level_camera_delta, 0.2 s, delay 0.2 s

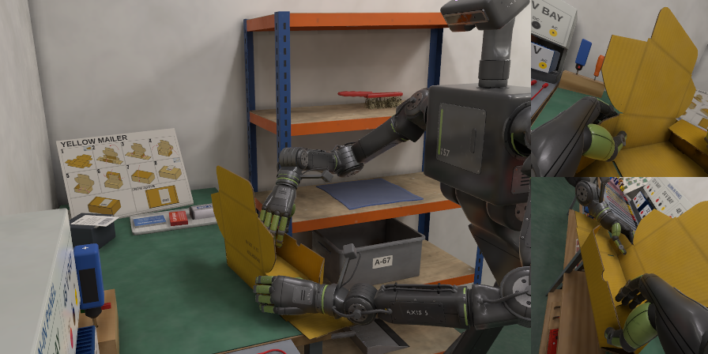R 28 491 1165, -14 99 -2, -29 -6 -96, 46, tips 15 16 124, 21 76 125, 4 78 126, -13 78 122, -28 79 109. L -6 515 956, -50 36 79, 86 36 37, 3, tips 17 -47 120, 20 -69 125, 4 -62 124, -12 -60 121, -28 -64 109. Base. Camera 556, -1 27 96, 100 3 0

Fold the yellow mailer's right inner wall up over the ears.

R500501500500500500497t499502500i500500500m500498500r500500500l500500500 L513491473496507470532t498526505i501494500m500488500r500485501l500488500 B500500500
